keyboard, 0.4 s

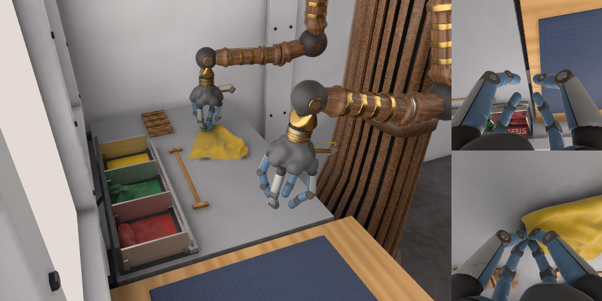R -94 768 1386, -4 100 -2, -41 -4 -91, 8, tips 0 -12 180, 14 2 181, 1 15 181, -9 -1 179. L 133 654 785, -17 98 -4, 83 12 -54, 44, tips 0 32 178, 31 0 179, 0 -32 179, -32 0 179. Base. Camera 794, -1 54 84, 100 2 0

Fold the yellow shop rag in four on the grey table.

R> a1 f1 s2 x8 L> x1
